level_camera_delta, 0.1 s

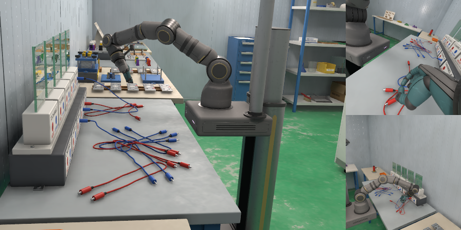R -170 328 1746, 44 88 16, 12 11 -99, 0, tips 15 31 90, 16 47 92, 5 36 63. Base. Camera 439, 1 26 97, 100 -5 0

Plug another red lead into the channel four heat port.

R505511488495454491501t500500500i500500500m500500500 B500500500
